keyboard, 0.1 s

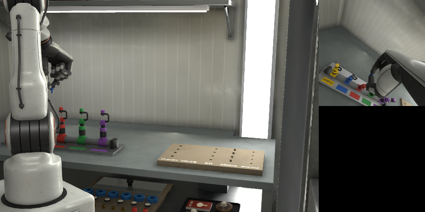R -414 246 1609, 1 100 0, 28 0 96, 0, tips 25 51 155, 26 80 157, 9 64 89, -14 61 79, -32 60 72. Base. Camera 472, 0 19 98, 100 -1 0

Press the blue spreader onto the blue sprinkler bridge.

> a14 f12 w4
